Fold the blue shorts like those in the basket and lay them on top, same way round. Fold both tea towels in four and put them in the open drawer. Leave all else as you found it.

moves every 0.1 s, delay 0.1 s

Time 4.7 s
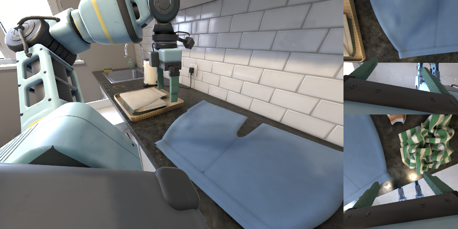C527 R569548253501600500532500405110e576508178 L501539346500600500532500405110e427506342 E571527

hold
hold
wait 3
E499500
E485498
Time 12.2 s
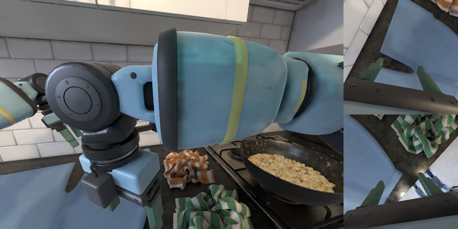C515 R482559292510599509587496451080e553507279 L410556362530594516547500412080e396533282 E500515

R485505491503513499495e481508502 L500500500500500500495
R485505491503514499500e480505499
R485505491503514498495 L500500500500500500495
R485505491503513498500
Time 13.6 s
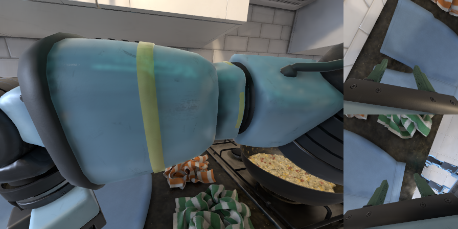C515 R472562286517598513568498427065e539508276 L410556362530594516547500412065e395533282 E500515

B497512500
B496516500
B496519500
B495522500
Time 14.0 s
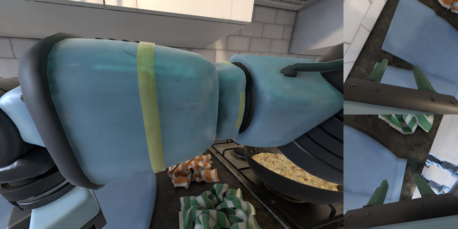C515 R472562286517598513568498427065e538508276 L410556362530594516547500412065e394533281 E500515

B494525500
B494527500
B493530500
B493532500
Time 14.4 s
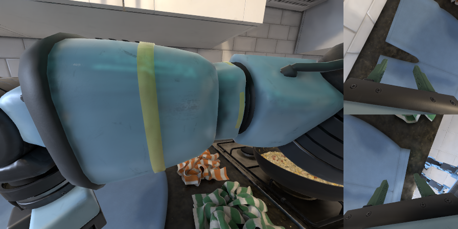C515 R472562286517598513568498427065e538508276 L410556362530594516547500412065e394533281 E500515

B492534500
B492535500
B492536500
B492538500
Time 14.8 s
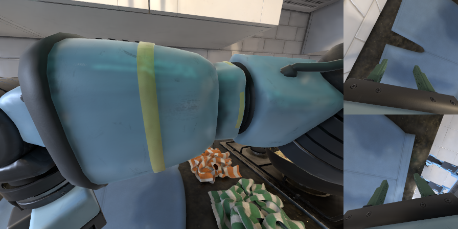C515 R472562286517598513568498427065e538508276 L410556362530594516547500412065e394533281 E500515

B491539500
B491539500
B491539500
B491538500
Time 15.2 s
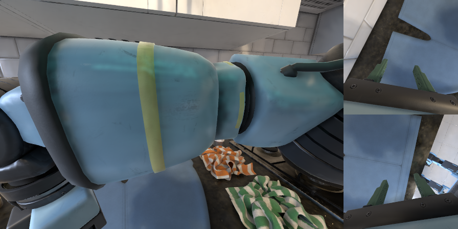C515 R472562286517598513568498427065e538508276 L410556362530594516547500412065e394533281 E500515

B491538500
B491537501
B492535500
B493534500
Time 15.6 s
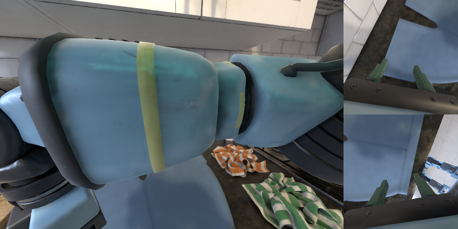C515 R472562286517598513568498427065e538508276 L410556362530594516547500412065e394533281 E500515

B493532500
B493530500
B493528500
B494526500
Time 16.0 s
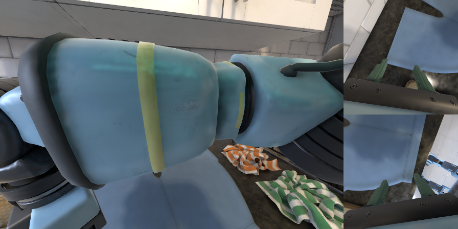C515 R472562286517598513568498427065e538508276 L410556362530594516547500412065e394533281 E500515

B495522500
B496519500
B496516500
B497513500
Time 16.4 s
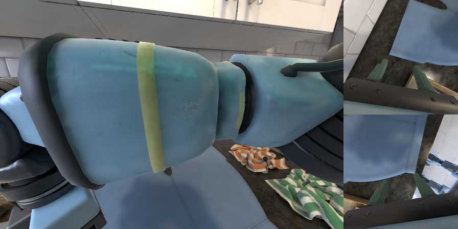C515 R472562286517598513568498427065e539508276 L410556362530594516547500412065e395533281 E500515

B498509500
B499506500
hold
hold
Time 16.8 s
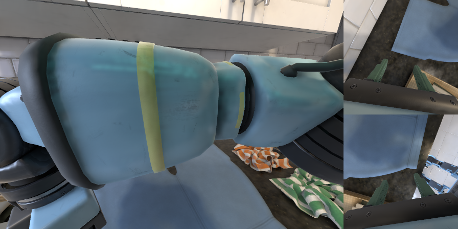C515 R472562286517598513568498427065e540508276 L410556362530594516547500412065e396533282 E500515

hold
R505510500500501500500 L507513501500501500500
R510520500500502500497 L513525503500501500497
R512524500 L514530504500501500500
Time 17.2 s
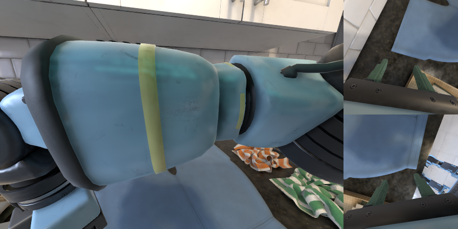C515 R474565287517598513567498426065e542509278 L412560362530594515546500411065e394536282 E500515

R512523500500502501500 L514528503500502500500
R510521499 L513526502500502499500
R509520499501502500496 L512525503500502499496
R508519500501502500500 L511523503
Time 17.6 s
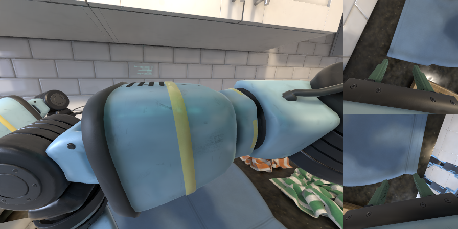C515 R478574286517598513565499424058e546512281 L418572364531594515544500410058e393543282 E500515

R508518500500502501500 L510522502500502500500
R507516500500502501500e505503503 L508520501e498507500
R505515500500502500497e501503502 L506518501500501500497
R503514500500502500500e501503502 L504515501500502500500
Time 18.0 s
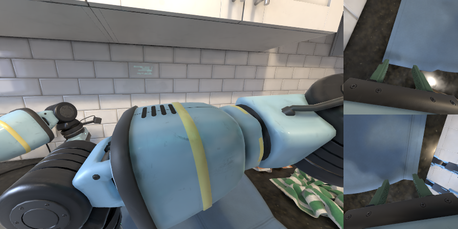C515 R482582286516598513563500422055e548514282 L422581365531594514542500409055e392546283 E500515

R502513500 L503514501
R501511500 L502512500
R500510499 L500511500
R500510499 L499511500
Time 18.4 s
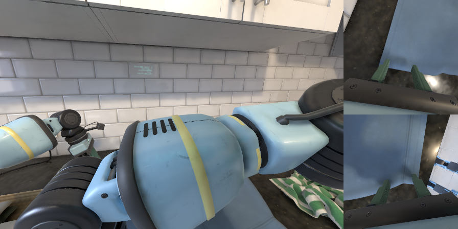C515 R482587286516598512562500421055e547516283 L423587365531594514541500409055e392549283 E500515

R500510500 L500510500
R500508501 L501508500
R500507500 L500507500
R500506500501501500500 L500506500
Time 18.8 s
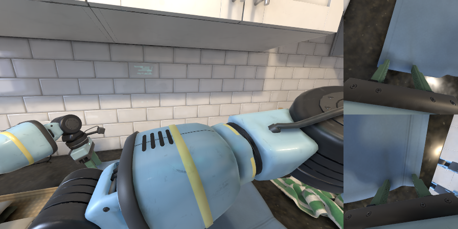C515 R482591286516598512562500421055e547518284 L423591365531594514541500409055e392551283 E500515

R500505500 L500505500
R500503500500500500500
hold
hold
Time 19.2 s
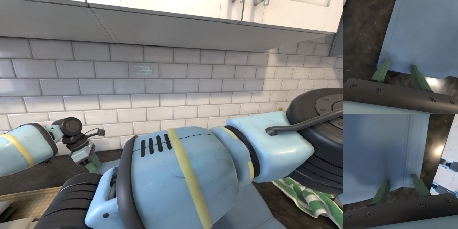C515 R482592286517598513561500421055e547518285 L423593365531594514541500409055e391552283 E500515

R500503501500500500492 L500501499500500500492
R499503502500500500490 L501501498500500500490
R498503502 L501501498500500500492
R498503502500500500490 L501501498500500500490
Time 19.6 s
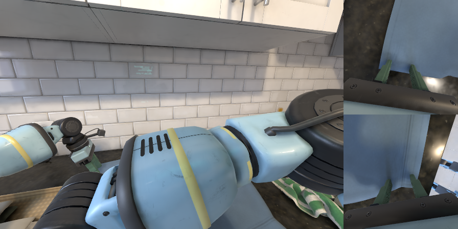C515 R482592287517598513561500421046e546518285 L423593364531594514541500409042e391552282 E500515

R498503503500500500490 L500501498500500500495
R498504503500500500495 L500501498500500500497
R498504503 L501501498
R498503502500500500494 L502501498500500500490
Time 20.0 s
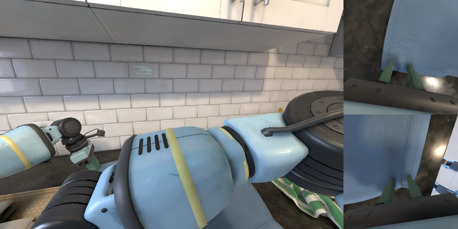C515 R481592288517598513561500421032e546519285 L424593363531594514541500409032e389552281 E500515

R498503503 L501501498
R498504503500500500494 L501501498500500500496
R498504503 L501501498
R498503502500500500494 L501501498500500500494
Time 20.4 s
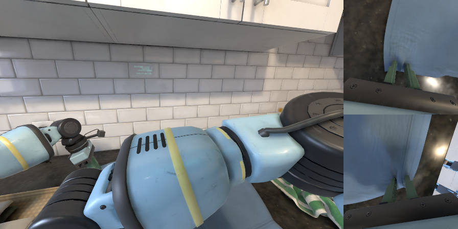C515 R480592289517598512561500421021e545519285 L424593362531594514541500409021e388552281 E500515

R498504503 L501501498
R498504503500500501494 L501501498500500500495
L501501498
R498504503500500500494 L501501498500500499497
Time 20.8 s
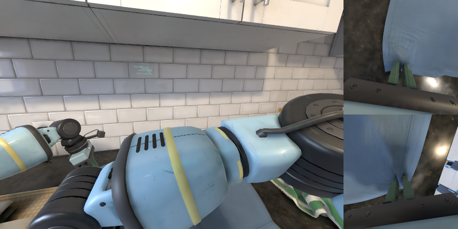C515 R480592289516598512561500421012e545519285 L425593361531594514541501409010e387553280 E500515

R498504503501500500494 L501501498
R498504503501500500495 L501501498499501500495
R498504503500499500495 L501501498
R498504503 L501501499500500500500
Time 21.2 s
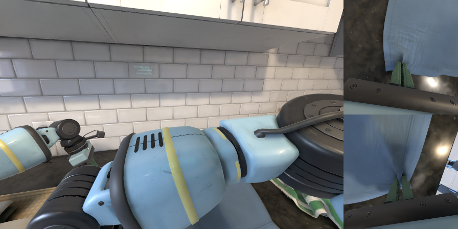C515 R479592290516598513561500421009e544520285 L425592360531594513540500408003e387553280 E500515

R498504502500500500500
R499504502
hold
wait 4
R500498502 L501491501
